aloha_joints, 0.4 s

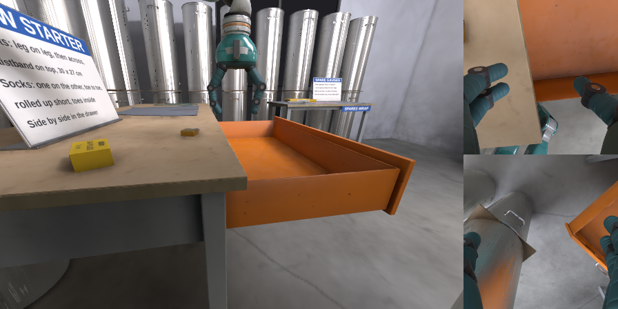R joints 144 70 -74 85 -64 115 144, 495 -209 1117, 0 0 -100, 0 100 0, 126, tips 0 -75 146, 12 74 147, -12 74 147. L joints 126 82 -92 101 -76 83 -12, 529 288 879, 1 0 -100, 56 -83 1, 69, tips 0 44 145, 12 -42 146, -12 -42 146. Torso joints 352. Base. Head 34 20. Camera 168 53 914, 77 53 -34, 57 -82 0
[2.195, 1.439, -1.614, 1.769, -1.322, 1.443, -0.210, 0.55, 0.000, 0.044, 0.145, 0.012, -0.042, 0.146, -0.012, -0.042, 0.146, 2.506, 1.221, -1.286, 1.490, -1.113, 2.007, 2.513, 1.00, 0.000, -0.075, 0.146, 0.012, 0.074, 0.147, -0.012, 0.074, 0.147, 0.352, 0.000, 0.000, 0.000, 0.602, 0.348]

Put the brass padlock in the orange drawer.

[2.146, 1.623, -1.591, 1.785, -1.329, 1.466, -0.470, 0.55, 0.000, 0.043, 0.145, 0.012, -0.043, 0.146, -0.012, -0.043, 0.146, 2.506, 1.221, -1.286, 1.490, -1.113, 2.007, 2.513, 1.00, 0.000, -0.075, 0.146, 0.012, 0.074, 0.147, -0.012, 0.074, 0.147, 0.352, 0.000, 0.000, 0.000, 0.602, 0.348]
